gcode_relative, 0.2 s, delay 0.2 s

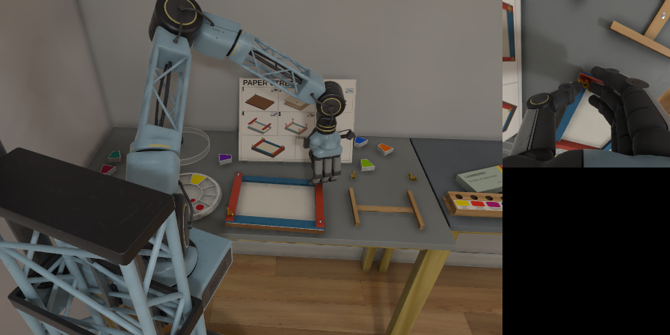R 627 -215 68, 1 0 -100, -79 -61 -1, 11, tips 0 -19 176, 30 16 178, 0 15 178, -30 16 178. Base. Camera -348 -398 864, 72 31 -62, 40 -92 0

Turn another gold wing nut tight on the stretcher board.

G91 G1 X-0.4 Y-0.3 Z3.5 A0.0 B0.0 C16.5 S10.6
